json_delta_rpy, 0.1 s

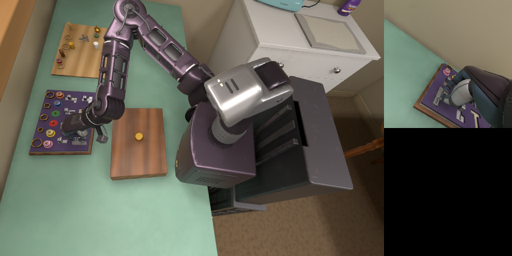R 448 -28 843, 10 13 -99, 99 13 11, 1, tips 13 29 105, 14 48 106, 5 37 59, -9 34 53, -18 33 47. Base. Camera 195 201 1490, -16 -47 -87, -97 -9 23

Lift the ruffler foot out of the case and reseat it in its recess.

{"arm": {"grip": 0.00}}
